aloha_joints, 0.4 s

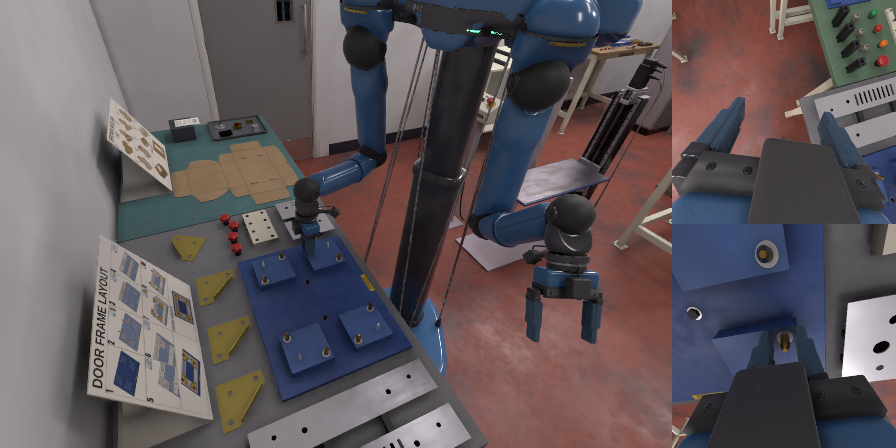R joints 5 -20 119 0 -98 25, 309 -237 51, 0 0 -100, -50 -87 0, 30. L joints 37 -3 141 1 -103 -1, 394 446 287, 48 34 -81, 57 -82 0, 94. Torso joints 803. Base. Camera 956 311 861, -63 -43 -64, -58 81 3
[0.645, -0.045, 2.468, 0.021, -1.794, -0.026, 1.00, 0.093, -0.353, 2.070, -0.002, -1.715, 0.431, 0.32, 0.803, 0.000, 0.000, 0.000]

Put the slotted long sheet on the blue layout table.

[0.644, -0.045, 2.467, 0.020, -1.793, -0.026, 1.00, 0.122, -0.347, 2.174, -0.014, -1.801, 0.408, 0.32, 0.804, 0.000, 0.000, 0.000]
